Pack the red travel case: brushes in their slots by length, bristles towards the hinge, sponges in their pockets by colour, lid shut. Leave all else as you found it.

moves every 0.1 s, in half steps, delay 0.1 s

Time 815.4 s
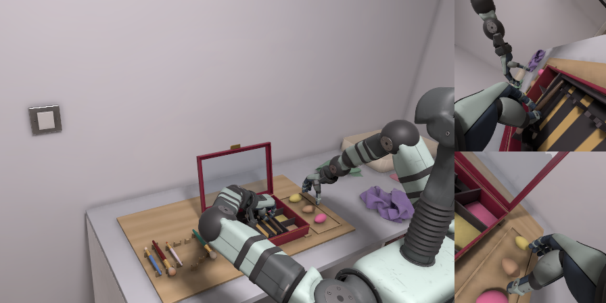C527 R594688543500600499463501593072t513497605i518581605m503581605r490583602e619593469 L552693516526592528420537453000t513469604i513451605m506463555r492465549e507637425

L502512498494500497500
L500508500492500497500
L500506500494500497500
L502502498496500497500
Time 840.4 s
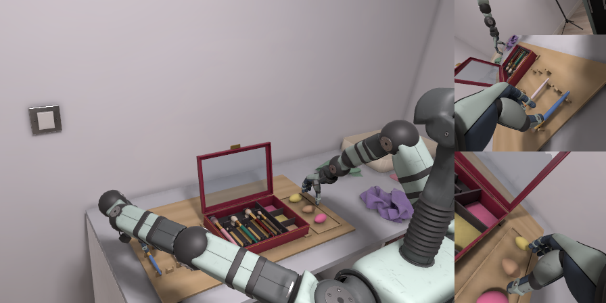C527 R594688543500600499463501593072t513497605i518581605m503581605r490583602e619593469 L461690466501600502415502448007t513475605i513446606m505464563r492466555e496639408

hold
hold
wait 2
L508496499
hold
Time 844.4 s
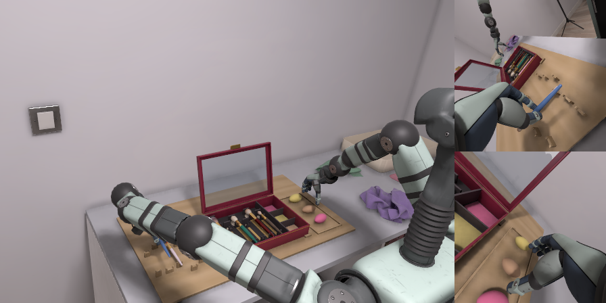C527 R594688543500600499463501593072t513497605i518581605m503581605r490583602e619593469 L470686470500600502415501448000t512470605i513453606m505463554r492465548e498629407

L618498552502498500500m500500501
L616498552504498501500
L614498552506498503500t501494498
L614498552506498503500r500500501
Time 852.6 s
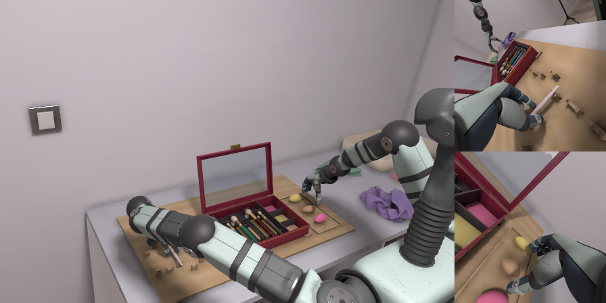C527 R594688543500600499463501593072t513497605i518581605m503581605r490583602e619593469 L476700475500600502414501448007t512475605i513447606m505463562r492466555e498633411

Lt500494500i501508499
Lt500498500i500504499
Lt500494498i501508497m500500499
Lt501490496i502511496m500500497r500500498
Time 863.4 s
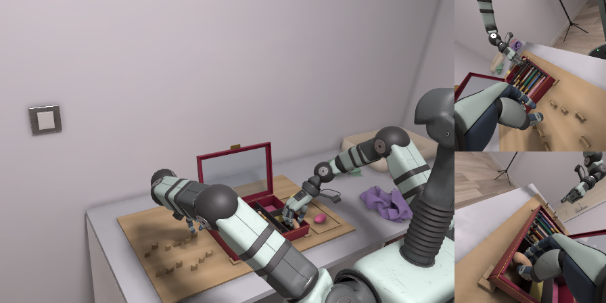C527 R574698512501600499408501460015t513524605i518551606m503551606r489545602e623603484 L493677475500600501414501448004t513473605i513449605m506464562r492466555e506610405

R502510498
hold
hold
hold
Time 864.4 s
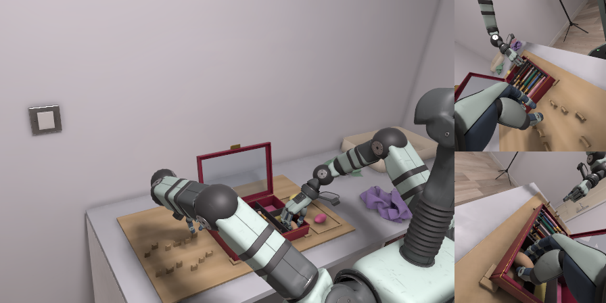C527 R574699512501600499408501460025t513520605i518557606m503557606r489553603e622604485 L493677475500600501414501448004t513473605i513449605m506464562r492466555e506610405

R504452501500502502500t500498500m500502500
R505442509500504500500i500501500r500504500
R510450534500510500500
R516468563500520500500
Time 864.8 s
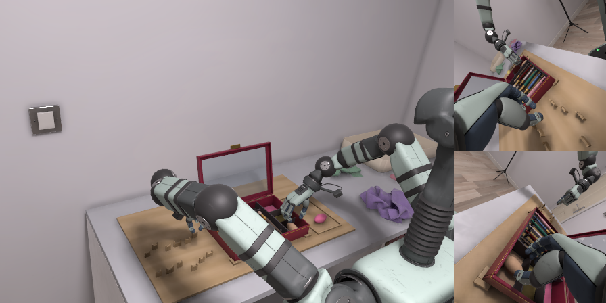C527 R575690513501600499408501462034t513516605i518562605m503563605r489562602e625600482 L493677475500600501414501448004t513473605i513449605m506464562r492466555e506610405

R521488594500542500500
R525498612502564500500
R526498608502578500500
R521498594502584500500
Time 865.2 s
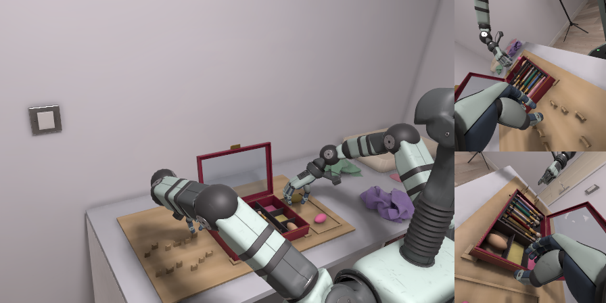C527 R578686532501600499400501491034t513516605i518563605m503562605r490563602e631602487 L493677475500600501414501448004t513473605i513449605m506464562r492466555e506610405

R517498581502588500500
R516498573502586500500
R513502566504582501500
R511506556504576501500
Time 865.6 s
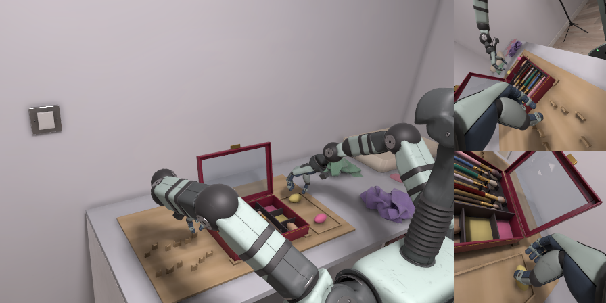C527 R582686551501600498415502552034t513516605i518563605m503562605r490563602e630601486 L493677475500600501414501448004t513473605i513449605m506464562r492466555e506610405

R509506538502558500500
R507506521502536498500
R503502508502518498500
R502500500
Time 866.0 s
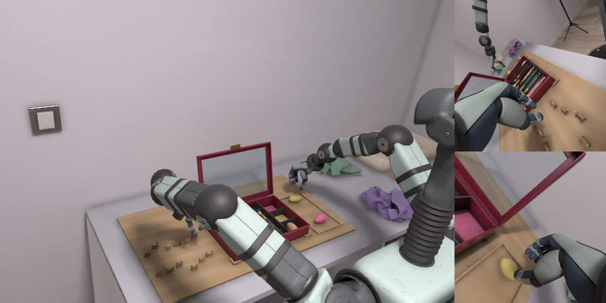C527 R584687560501600499445501583034t513516605i518563605m503562605r490563602e625602484 L493677475500600501414501448004t513473605i513449605m506464562r492466555e506610405

hold
hold
hold
R502510498t500497500i500503501m500503500r500503500
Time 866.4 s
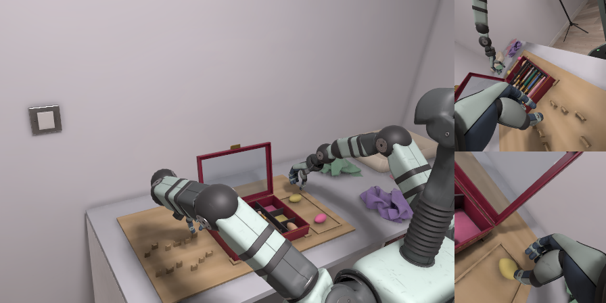C527 R584688561501600500447501585034t513516605i518563605m503562605r490563602e624602484 L493677475500600501414501448004t513473605i513449605m506464562r492466555e506610405

R502522498t500494500i500506501m500507500r500507500
R504544499498498502500t500493500i500506500
R504558501
R502550500
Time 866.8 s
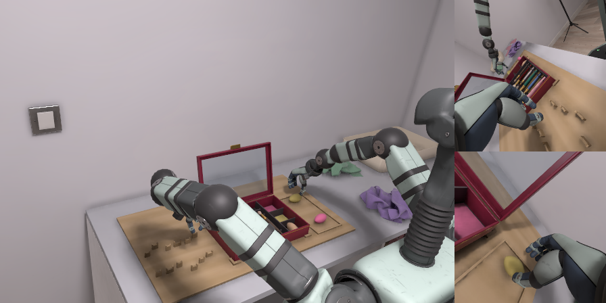C527 R584695560501600499446501584046t513511605i518568606m503569606r490569602e623605486 L493677475500600501414501448004t513473605i513449605m506464562r492466555e506610405

R502532498
R502512498
hold
R502498498
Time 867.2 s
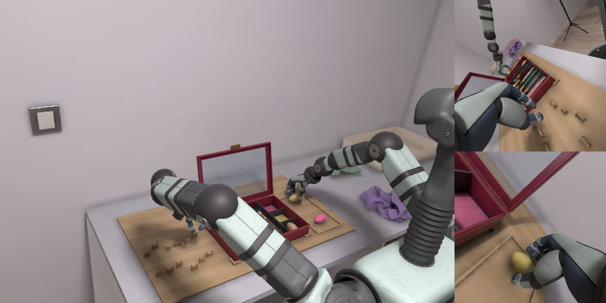C527 R584701561500600499446501584048t513509605i518569605m503569605r490570602e622609489 L493677475500600501414501448004t513473605i513449605m506464562r492466555e506610405

hold
Rt500503500i500498500m500498500r500498500
R502500498t500506500i500495500m500494500r500495500
R502502498t500509500i500491500m500491500r500492500
Rt500511500i500489500m500489500r500490500
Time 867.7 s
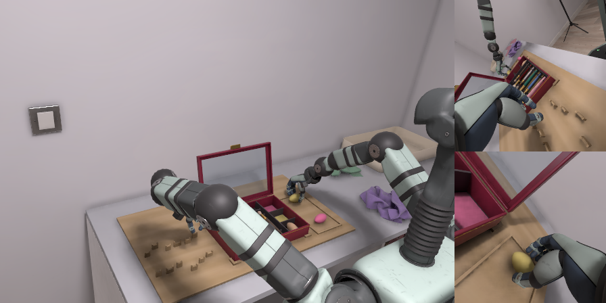C527 R584701561500600499446501584041t513512605i518566605m503566606r490567602e622609489 L493677475500600501414501448004t513473605i513449605m506464562r492466555e506610405

Rt500503500i500498500m500499500r500494500
Rt500508498i499496499m500498499r500494500
R502496498t500502500i500498500m500496500r500499500
R502486498t500501500i500499500m500499500r500497500
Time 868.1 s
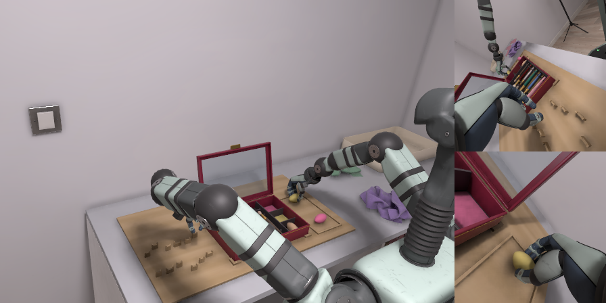C527 R584701561500600499446501584028t513520604i518560605m503561605r490558602e622609489 L493677475500600501414501448004t513473605i513449605m506464562r492466555e506610405

R502470498t500504500i500498500m500498500r500497500
R502450498500498500500t501511498i500494499m500496499r500495500
R499436494500494500500t501513497i500493499
R493442479500486500500t501512497i500493499m500495499
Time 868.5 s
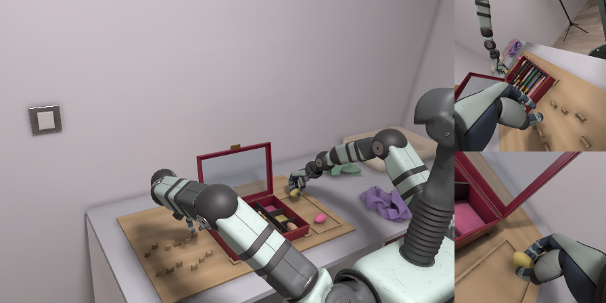C527 R584693561500600499445501584022t513523604i518557605m503558606r490554602e624606487 L493677475500600501414501448004t513473605i513449605m506464562r492466555e506610405

R483458459500476500500r500498500e499474478
R468478435500458500500t500506498r500498500
R459490418500438500500t500503499i500497499r500498500
R459496416500424502500t499501500i500498500r500498500
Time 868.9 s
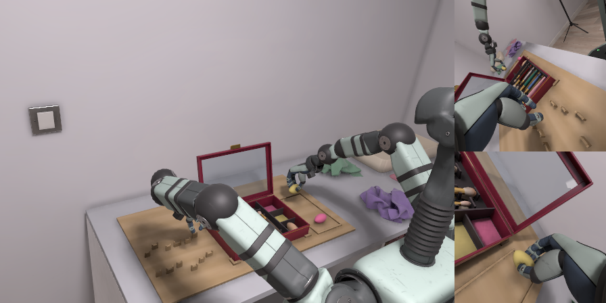C527 R579686550501600499426501567016t514527603i518555605m503556605r490552602e624599482 L493677475500600501414501448004t513473605i513449605m506464562r492466555e506609405

R464500422498418502500t499500501i500499500
R469502433498414500500t499500500m500499500
R470502439500414500500r500498500
R475506448500420502500m500498500
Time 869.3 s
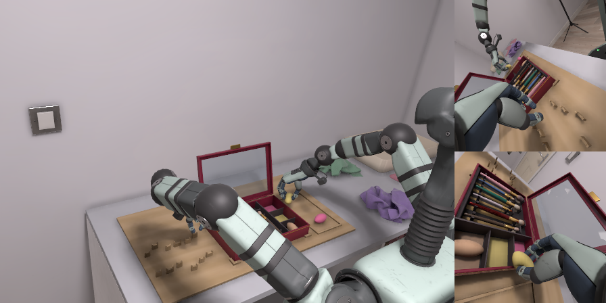C527 R571686534501600499401501512020t513523605i518555605m503556605r489551602e626600483 L493677475500600501414501448004t513473605i513449605m506464562r492466555e506610405

R480510455498428502500
R488512470498446500500t500503500i500499500
R494510483500466500500
R499504490500484502500t500502500
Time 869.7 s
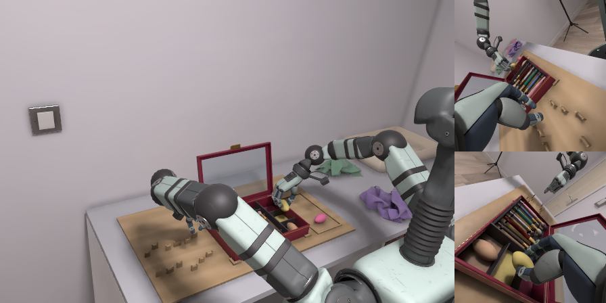C527 R566688526501600499406500465021t513522605i518555605m503555606r489550603e625608489 L493677475500600501414501448004t513473605i513449605m506464562r492466555e506610405

hold
Rt500503499
R502500498
hold
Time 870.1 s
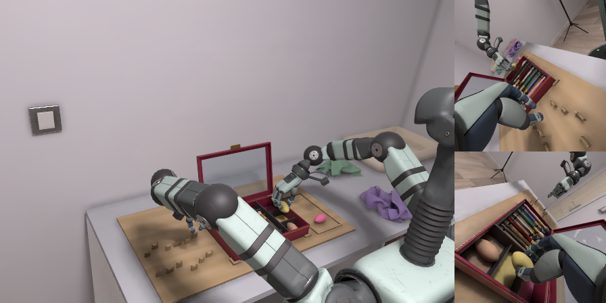C527 R566688525500600499408499461021t513522605i518555606m503555606r489550603e625610491 L493677475500600501414501448004t513473605i513449605m506464562r492466555e506609405

hold
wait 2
R502508500500500498500
R500520500
R500538500
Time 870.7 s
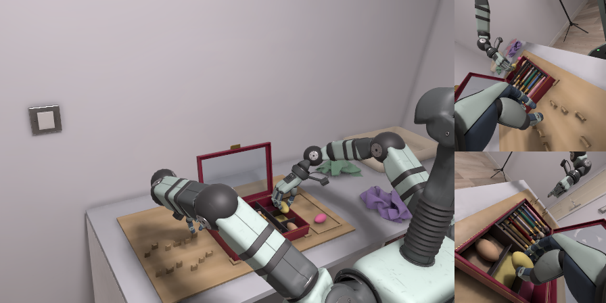C527 R566689526500600499408500461021t513522605i518555606m503555606r489550603e624610491 L493677475500600501414501448004t513473605i513449605m506464562r492466555e506609405

R502546502
R502540500
R502524498
R502512498
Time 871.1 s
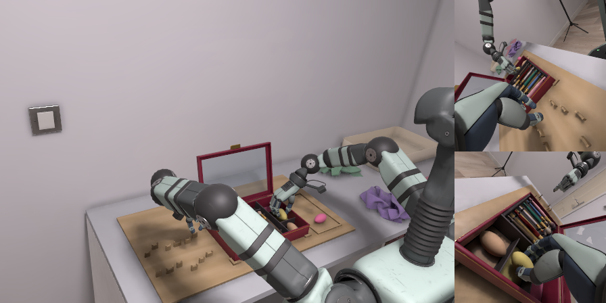C527 R566698526501600499408500461021t513522605i518555606m503555606r489550603e622615493 L493677475500600501414501448004t513473605i513449605m506464562r492466555e506609405

R502502498
hold
hold
R502496498t500503500
Rt500501500i500501500m500501500r500502500
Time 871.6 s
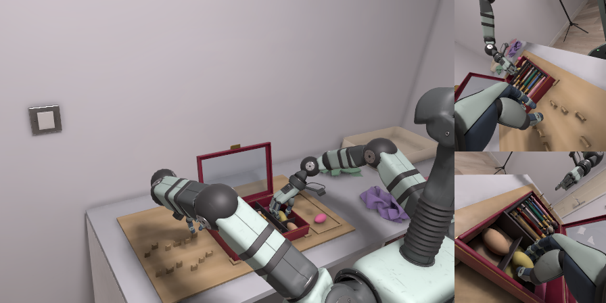C527 R566699526501600499408500461021t513522605i518555606m503555606r489550603e622616493 L493677475500600501414501448004t513473605i513449605m506464562r492466555e506609405

R502494498t500498500i500504500m500504500r500508500
R502492498t500496500i500506500m501506500r500510499
R502482498t500496499i500505499m501505499r500510499
R502472498t500497499m501504499
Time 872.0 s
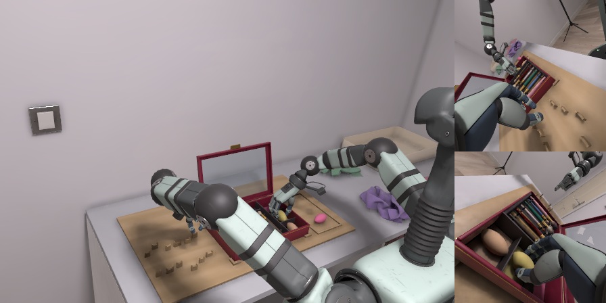C527 R566698526501600499408500461028t513519605i518559606m503559606r489556602e622616493 L493677475500600501414501448004t513473605i513449605m506464562r492466555e506609405

R505458497i500501500m500502500
R510448497500502500500
R528454502500508500500
R548468503500518500500t500500501m500499500
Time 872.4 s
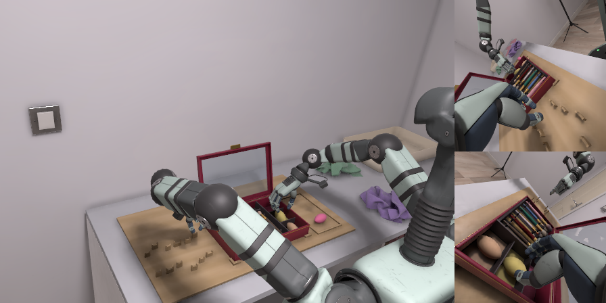C527 R567690526501600499408500462034t513516604i518562605m504563605r489562602e624611491 L493677475500600501414501448004t513473605i513449605m506464562r492466555e506609405

R572482506500538500500
R588490508500558500500
R586496508502572500500
R578498507502580498500
